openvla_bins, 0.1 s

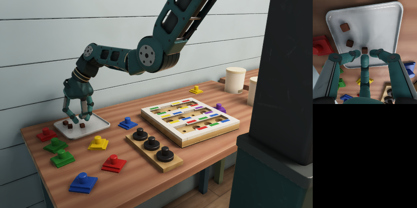R -269 56 860, 0 93 37, 100 -3 9, 19, tips 0 -21 153, 19 11 153, 9 -5 135. Base. Camera 411, 0 -93 -37

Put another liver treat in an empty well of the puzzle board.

128 133 129 128 128 128 33 128 128 128 128 128 128 128 128 128 128 128 128
